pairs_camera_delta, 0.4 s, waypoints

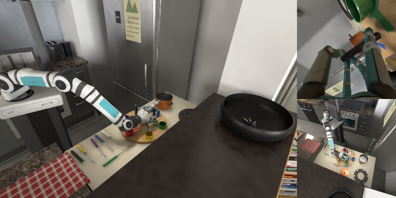R 39 82 1119, 69 -30 66, -72 -39 58, 19, tips 0 -18 145, 78 -25 152, 9 15 145, -8 15 145, -89 -29 145. Base. Camera 809, 0 -83 -55

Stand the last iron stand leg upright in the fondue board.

position x=+0 y=+0 z=+0 grip=+19 thumb thumb_x=+0 thumb_y=-11 thumb_z=+1 index index_x=+7 index_y=-3 index_z=-3 middle middle_x=+7 middle_y=+7 middle_z=+1 ring ring_x=-7 ring_y=+7 ring_z=+1 little little_x=+0 little_y=+0 little_z=+0 | base forward=+0 left=+0 turn_left=+0.0
